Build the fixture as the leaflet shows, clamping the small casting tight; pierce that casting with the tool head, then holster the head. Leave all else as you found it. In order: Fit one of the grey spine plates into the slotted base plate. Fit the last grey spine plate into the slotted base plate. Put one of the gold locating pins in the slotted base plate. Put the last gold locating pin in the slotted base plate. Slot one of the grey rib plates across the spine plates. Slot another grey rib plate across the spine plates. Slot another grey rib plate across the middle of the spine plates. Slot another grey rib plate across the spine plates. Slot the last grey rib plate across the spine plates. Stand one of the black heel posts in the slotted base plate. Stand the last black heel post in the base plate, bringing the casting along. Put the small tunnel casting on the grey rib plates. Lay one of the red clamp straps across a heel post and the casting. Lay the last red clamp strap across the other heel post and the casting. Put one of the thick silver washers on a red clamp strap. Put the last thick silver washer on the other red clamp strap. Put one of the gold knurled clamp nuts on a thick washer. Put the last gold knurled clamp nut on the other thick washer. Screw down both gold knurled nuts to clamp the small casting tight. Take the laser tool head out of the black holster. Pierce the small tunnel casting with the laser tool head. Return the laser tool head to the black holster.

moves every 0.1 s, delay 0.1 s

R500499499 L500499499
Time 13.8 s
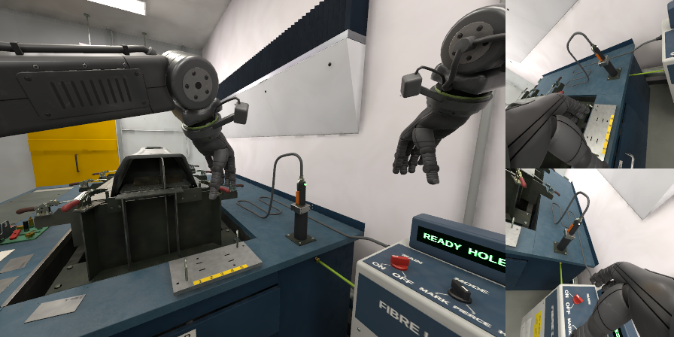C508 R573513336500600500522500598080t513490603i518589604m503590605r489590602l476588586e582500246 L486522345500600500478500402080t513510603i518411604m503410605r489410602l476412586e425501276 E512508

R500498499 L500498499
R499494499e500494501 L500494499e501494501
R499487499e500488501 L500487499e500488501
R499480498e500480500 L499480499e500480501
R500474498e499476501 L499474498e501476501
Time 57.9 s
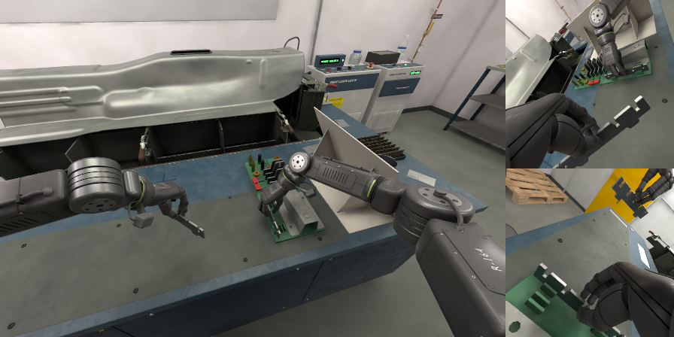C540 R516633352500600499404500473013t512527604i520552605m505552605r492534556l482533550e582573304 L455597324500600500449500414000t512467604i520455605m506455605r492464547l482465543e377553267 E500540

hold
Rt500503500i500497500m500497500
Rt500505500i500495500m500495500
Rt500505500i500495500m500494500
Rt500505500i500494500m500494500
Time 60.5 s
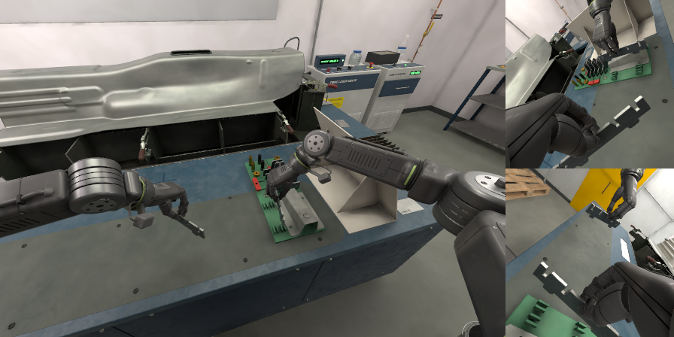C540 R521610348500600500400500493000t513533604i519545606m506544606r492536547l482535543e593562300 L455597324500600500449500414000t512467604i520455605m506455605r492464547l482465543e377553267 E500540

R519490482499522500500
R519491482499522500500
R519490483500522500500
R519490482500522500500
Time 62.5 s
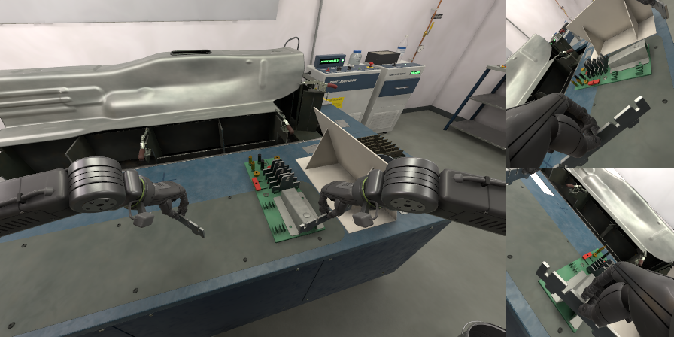C540 R547597324500600500451500587000t512533604i519545606m504544605r492536547l482535543e624551265 L455597325500600500449500414000t512467604i520455605m506455605r492464547l482465543e377553267 E500540

hold
hold
R499499498
hold
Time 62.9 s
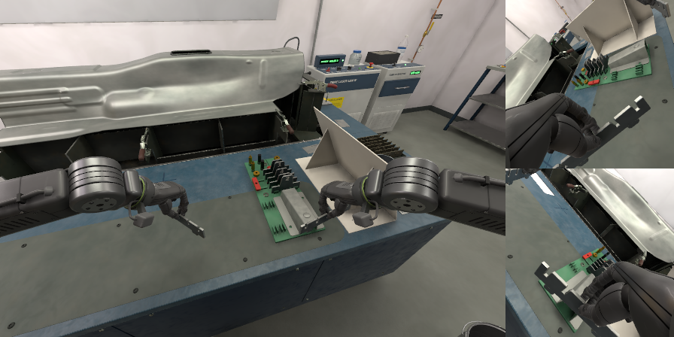C540 R547597324500600500450500587000t512533604i519545606m505544606r492536547l482535543e623551265 L455597325500600500449500414000t512467604i520455605m506455605r492464547l482465543e377553267 E500540

hold
hold
R500499499
B498498501
B495494504
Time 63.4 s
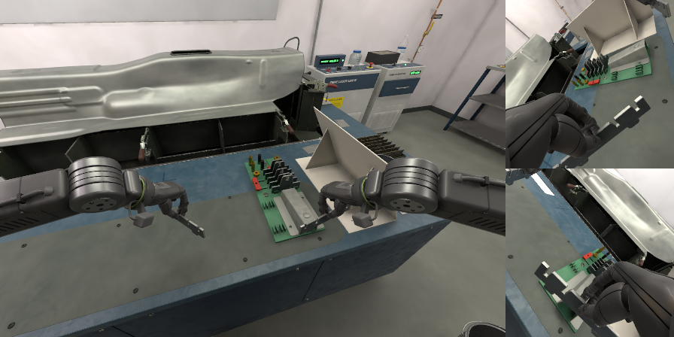C540 R547597324500600500450500587000t512533604i519545606m505545606r492536547l482535543e623551265 L455597325500600500449500414000t512467604i520455605m506455605r492464547l482465543e377553267 E500540

B491490507
B488486509
B484481511
B480477514
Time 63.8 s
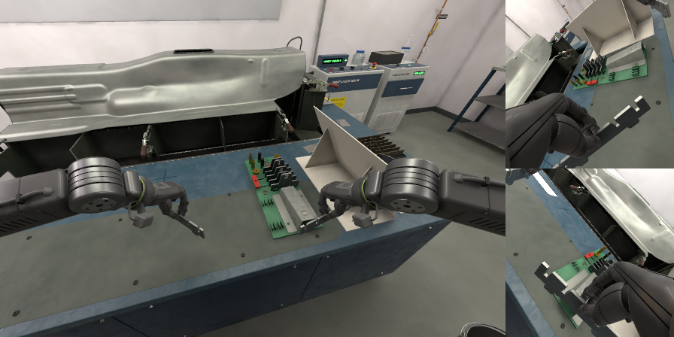C540 R547597324500600500450500587000t512533604i519545606m505545606r492536547l482535543e624551265 L455597324500600500449500414000t512467604i520455605m506455605r492464547l482465543e378553266 E500540

B477474516
B475470518
B472466521
B468463523
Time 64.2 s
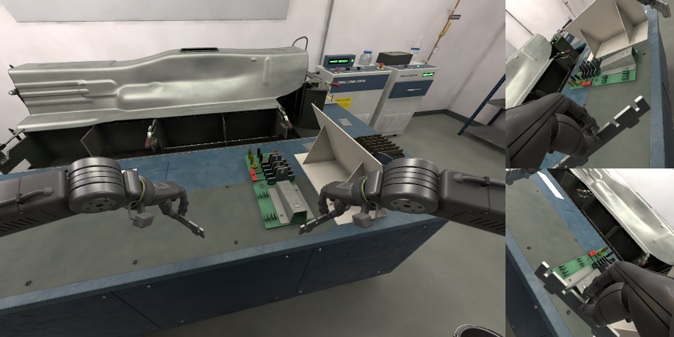C540 R547597324500600500450500587000t512533604i519545606m505545606r492536547l482535543e624551265 L455597325500600500449500414000t512467604i520455605m506455605r492464547l482465543e378553267 E500540

B465459525
Rt500515495i499492497m500492496 B464456527
B462454529
B459451530
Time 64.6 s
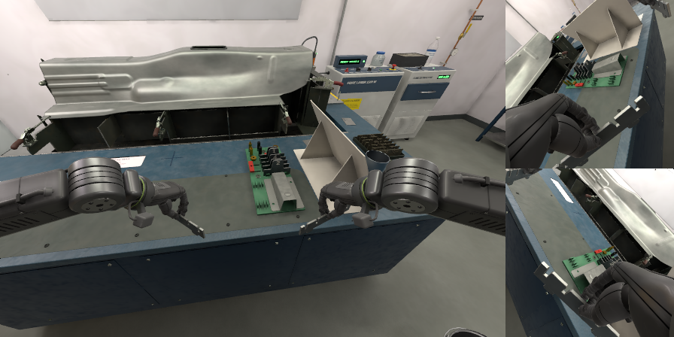C540 R547597324500600500450500587000t512533604i520545606m506545606r492536547l482535543e624551265 L455597325500600500449500414000t512467604i520455605m506455605r492464547l482465543e377553267 E500540

B457449531
R501499498 B456447532
B455446533
B454444534
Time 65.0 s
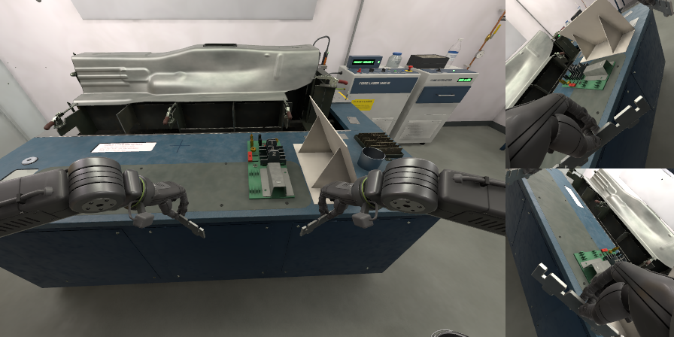C540 R547597324500600500450500587000t512533605i520545606m506545606r492536547l482535543e624551265 L455597325500600500449500414000t512467604i520455605m506455605r492464547l482465543e377553267 E500540

B453443535
B453442536
B452442536
B452442535
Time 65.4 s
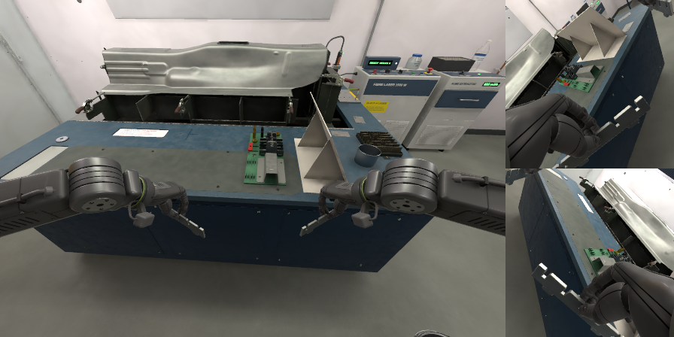C540 R547597324500600500450500587000t512533605i520545606m506545606r492536547l482535543e624551265 L455597325500600500449500414000t512467604i520455605m506455605r492464547l482465543e377553267 E500540

B453443535
B453443535
Rt501515494i499494498m499491495 B454444534
B455446533
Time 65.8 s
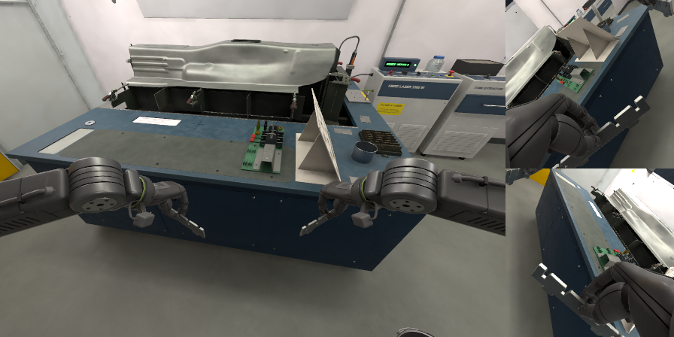C540 R547597324500600500450500587000t512533605i520545606m506545606r492536547l482535543e624551265 L455597325500600500449500414000t512467604i520455605m506455605r492464547l482465543e377553267 E500540

B456448532
B458449531
B460451530
B462454528
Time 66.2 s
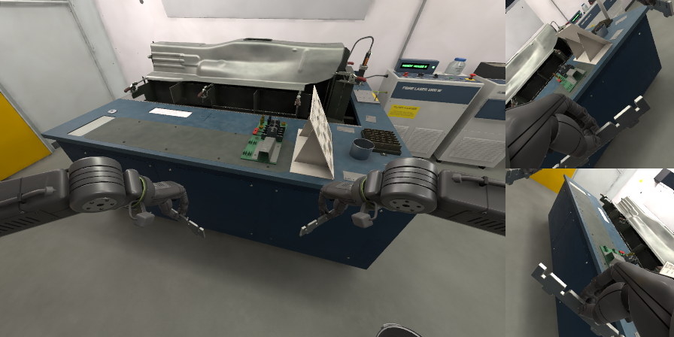C540 R547597325500600500450500587000t512533605i521545606m507545606r492536547l482535543e623551265 L455597325500600500449500414000t512467604i520455605m506455605r492464547l482465543e377553267 E500540

B464457526
B466460525
B469463523
B472467520
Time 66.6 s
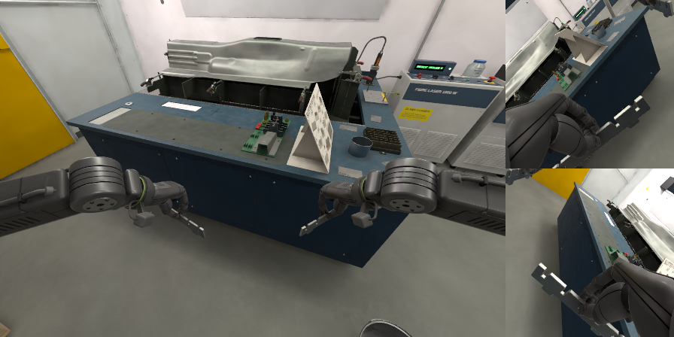C540 R547597325500600500450500587000t512533605i521545606m507545606r492536547l482535543e623551266 L455597325500600500449500414000t512467604i520455605m506455605r492464547l482465543e377553267 E500540

Rm497490494 B475471518
B478474516
Rt501515494m498491495 B481478514
Ri498494497m501493496 B484482511
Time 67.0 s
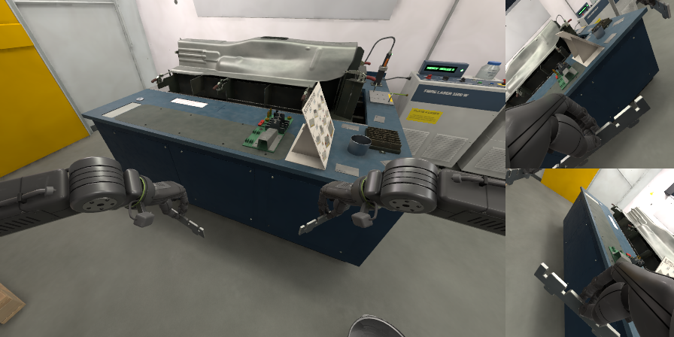C540 R547597325500600500450500587000t512533605i521545606m503544605r492536547l482535543e623551265 L454597325500600500449500414000t512467604i520455605m506455605r492464547l482465543e377553267 E500540

Rm502494497 Lt500486495i499504499m498510495 B488487508
B492491506
Rt502515494m500492496 B496495504
Ri498493497m499491495 Li499506497m501507496 B498497502
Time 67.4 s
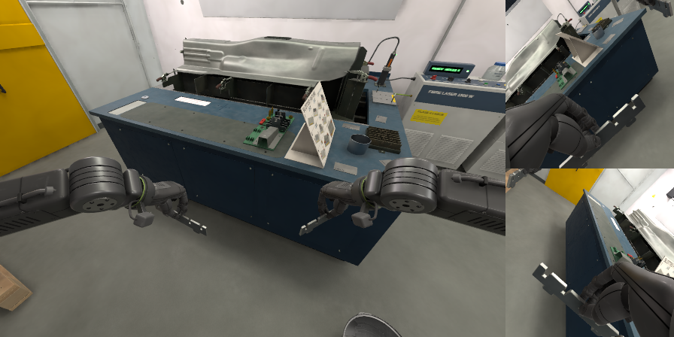C540 R547597325500600500450500587000t512533604i520545605m506545606r492536547l482535543e623551266 L454597325500600500449500414000t512467604i520454606m503456605r492464547l482465543e377553267 E500540

B497496502
B494493504
B490489507
B486484510
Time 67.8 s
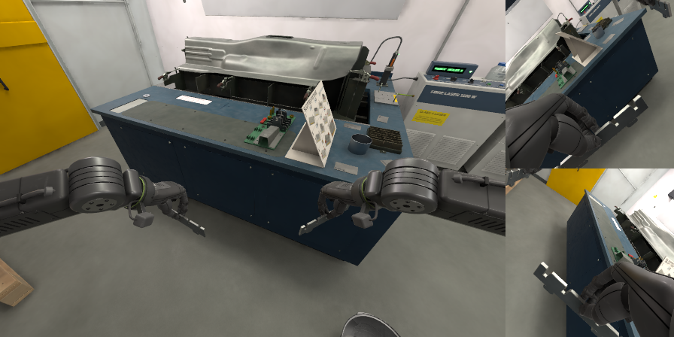C540 R547597324500600500450500587000t512533604i520545605m506545605r492536547l482535543e624551264 L455597324500600500449500414000t512467604i520455605m505455605r492464547l482465543e378553266 E500540

B483479513
Li499505498m500509495 B480475515
B476472518
B473468520
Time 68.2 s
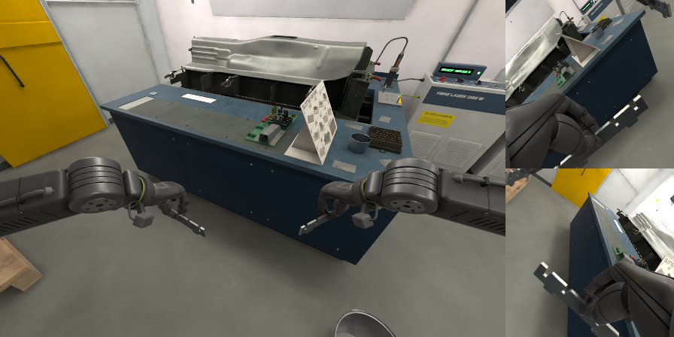C540 R547597324500600500450500587000t512533604i520545605m506545605r492536547l482535543e624551264 L455597324500600500449500414000t512467604i520455605m506455605r492464547l482465543e377553266 E500540

B471465522
B468461524
B465458527
B463455528
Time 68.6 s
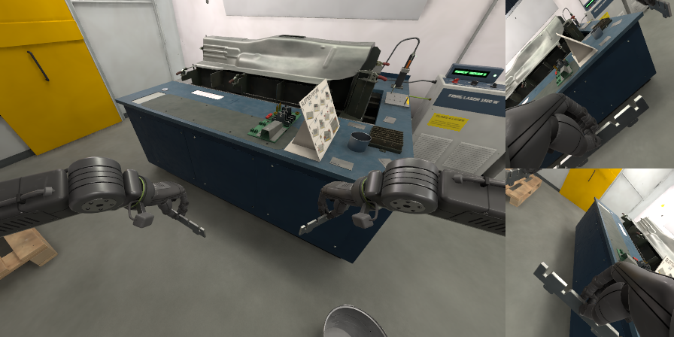C540 R547597324500600500450500587000t512533604i520545605m506545605r492536547l482535543e624551265 L455597325500600500449500414000t512467604i520455605m506455605r492464547l482465543e378553267 E500540

B461452530
B459450531
B458448533
B456446533
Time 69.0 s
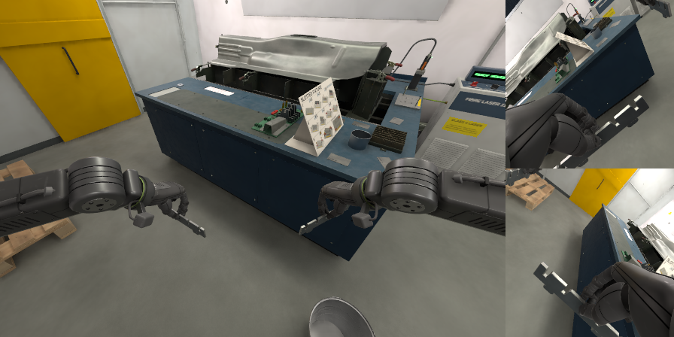C540 R547597324500600500450500587000t512533604i520545605m506545605r492536547l482535543e624551265 L455597325500600500449500414000t512467604i520455605m506455605r492464547l482465543e377553267 E500540

B455444534
B454443535
B454442536
B453442536
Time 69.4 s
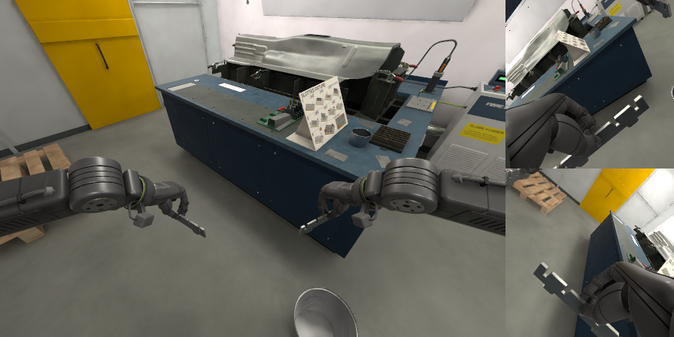C540 R547597324500600500450500587000t512533604i520545605m506545605r492536547l482535543e624551265 L455597325500600500449500414000t513467604i520455605m506455605r492464547l482465543e377553267 E500540

B453442536
B453442536
B454442536
B454443536
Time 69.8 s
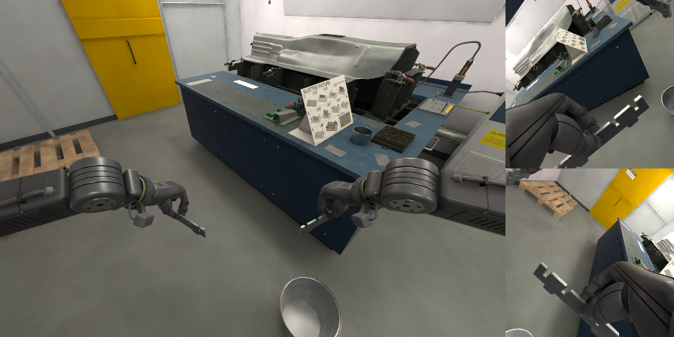C540 R547597324500600500450500587000t512533604i520545605m506545605r492536547l482535543e621551266 L455597325500600500449500414000t513467604i520455605m506455605r492464547l482465543e375553271 E500540

B455444535
B456446533
B457448532
B459450531
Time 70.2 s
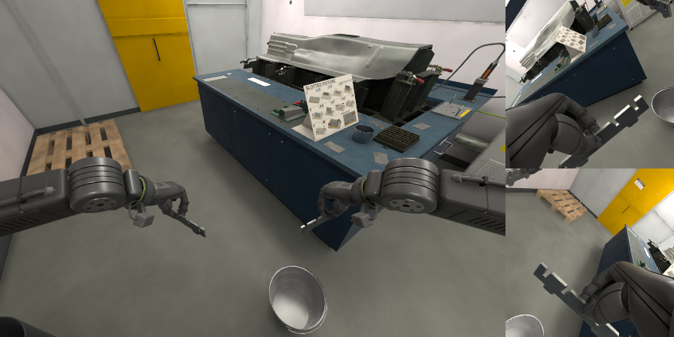C540 R547597324500600500450500587000t512533604i520545605m506545605r492536547l482535543e623551265 L455597325500600500449500414000t513467604i520455605m506455605r492464547l482465543e377553267 E500540

B461452530
B463455529
B466458527
B468461524
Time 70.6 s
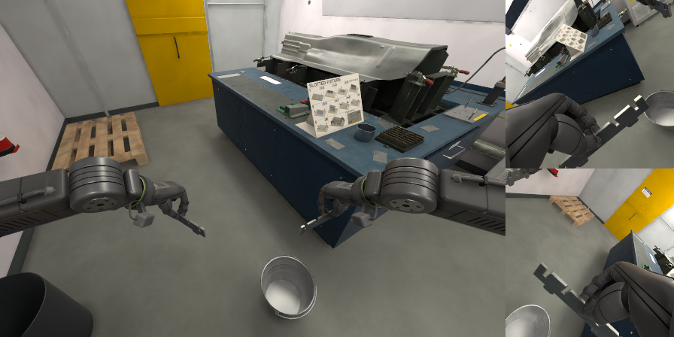C540 R547597325500600500450500587000t512533604i520545605m506545605r492536547l482535543e623551266 L455597325500600500449500414000t513467604i520455605m506455605r492464547l482465543e377553267 E500540

B470464522
B473468520
B477472518
B480475515
